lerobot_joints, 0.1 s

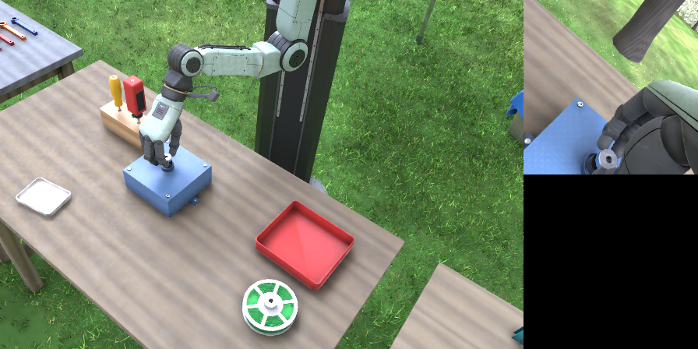R joints 41 0 110 14 -75 -22, 481 -267 117, 0 0 -100, 95 -33 0, 22, tips 20 33 149, 31 73 150, 8 74 150, -14 48 80. Torso joints 783. Camera 1288 113 1021, -67 -10 -74, -22 97 7
{"j1.pos": 41.3, "j2.pos": -0.3, "j3.pos": 109.5, "j4.pos": 13.5, "j5.pos": -74.8, "j6.pos": -21.8, "grip.pos": 19, "thumb_x.pos": 19.5, "thumb_y.pos": 32.7, "thumb_z.pos": 148.9, "index_x.pos": 30.8, "index_y.pos": 72.8, "index_z.pos": 149.9, "middle_x.pos": 8.2, "middle_y.pos": 74.4, "middle_z.pos": 149.8, "ring_x.pos": -13.6, "ring_y.pos": 48.4, "ring_z.pos": 79.6, "t1.pos": 782.9}

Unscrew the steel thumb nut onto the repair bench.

{"j1.pos": 41.3, "j2.pos": -0.2, "j3.pos": 109.4, "j4.pos": 13.5, "j5.pos": -74.9, "j6.pos": -21.9, "grip.pos": 4, "thumb_x.pos": 20.6, "thumb_y.pos": 46.7, "thumb_z.pos": 145.9, "index_x.pos": 29.8, "index_y.pos": 67.6, "index_z.pos": 148.2, "middle_x.pos": 8.2, "middle_y.pos": 70.1, "middle_z.pos": 147.8, "ring_x.pos": -13.6, "ring_y.pos": 48.4, "ring_z.pos": 76.1, "t1.pos": 782.9}
